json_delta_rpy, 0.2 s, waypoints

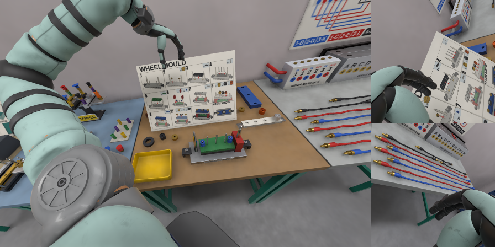R 439 -333 1051, 0 1 -100, 100 0 0, 65, tips 12 1 104, 20 78 105, 5 78 105. L 446 392 1152, 0 -10 -99, -100 -1 0, 68, tips 12 1 105, 20 -80 105, 5 -80 106. Base. Head 41 39. Camera 156 57 1308, 45 52 -73, 65 -75 -13

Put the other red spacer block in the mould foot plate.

{"right": {"position": {"x": -0.3, "y": 0.5, "z": 0.3}, "rotation": {"roll": -0.7, "pitch": 0.3, "yaw": 0.0}, "grip": 0.80, "thumb": {"thumb_x": -0.1, "thumb_y": -0.9, "thumb_z": 0.3}, "index": {"index_x": 0.0, "index_y": 0.4, "index_z": -0.1}, "middle": {"middle_x": 0.0, "middle_y": 0.5, "middle_z": 0.0}}, "left": {"position": {"x": 10.6, "y": 48.9, "z": 10.0}, "rotation": {"roll": 0.0, "pitch": 0.0, "yaw": 0.2}, "thumb": {"thumb_x": 0.1, "thumb_y": 0.3, "thumb_z": 0.0}, "index": {"index_x": 0.0, "index_y": -0.3, "index_z": 0.0}, "middle": {"middle_x": -0.1, "middle_y": -0.4, "middle_z": 0.0}}, "base": {"forward": -0.2, "left": 0.4, "turn_left": -0.1}, "head": {"pan": -0.1, "tilt": 0.0}}
